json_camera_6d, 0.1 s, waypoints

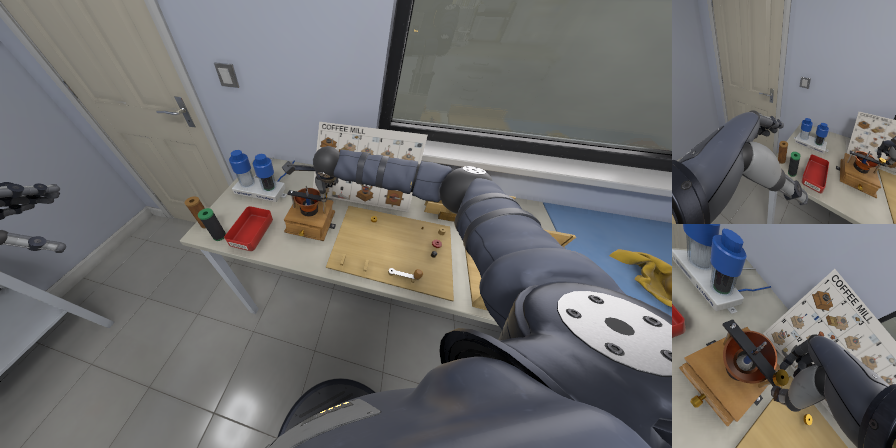R -44 -102 766, -1 66 75, -7 -75 66, 16, tips 14 26 125, 16 69 125, 7 45 69, -10 42 61, -22 41 56. L -470 -11 369, 53 2 85, 50 80 -33, 96, tips 15 12 123, 21 -106 124, 4 -106 125, -13 -107 122, -28 -104 102. Base. Head -24 49. Camera 672, 0 -66 -75
{"right": {"position": [-0.044, -0.102, 0.766], "rotation": [-0.998, 0.047, -0.051, -0.069, -0.751, 0.656], "gripper": 0.016, "thumb": [0.014, 0.026, 0.125], "index": [0.016, 0.069, 0.125], "middle": [0.007, 0.045, 0.069], "ring": [-0.010, 0.042, 0.061], "little": [-0.022, 0.041, 0.056]}, "left": {"position": [-0.470, -0.011, 0.369], "rotation": [0.689, -0.595, -0.414, 0.498, 0.804, -0.326], "gripper": 0.096, "thumb": [0.015, 0.012, 0.123], "index": [0.021, -0.106, 0.124], "middle": [0.004, -0.106, 0.125], "ring": [-0.013, -0.107, 0.122], "little": [-0.028, -0.104, 0.102]}, "base": [0.000, 0.000, 0.000], "head": [-0.418, 0.853]}

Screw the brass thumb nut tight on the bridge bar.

{"right": {"position": [-0.044, -0.102, 0.767], "rotation": [-0.997, 0.055, -0.050, -0.074, -0.749, 0.658], "gripper": 0.015, "thumb": [0.005, 0.028, 0.124], "index": [0.025, 0.066, 0.125], "middle": [0.007, 0.045, 0.068], "ring": [-0.010, 0.042, 0.061], "little": [-0.022, 0.041, 0.055]}, "left": {"position": [-0.470, -0.012, 0.369], "rotation": [0.690, -0.595, -0.414, 0.497, 0.804, -0.326], "gripper": 0.096, "thumb": [0.015, 0.012, 0.123], "index": [0.021, -0.106, 0.124], "middle": [0.004, -0.106, 0.125], "ring": [-0.013, -0.107, 0.122], "little": [-0.028, -0.104, 0.102]}, "base": [0.000, 0.000, -0.001], "head": [-0.404, 0.853]}
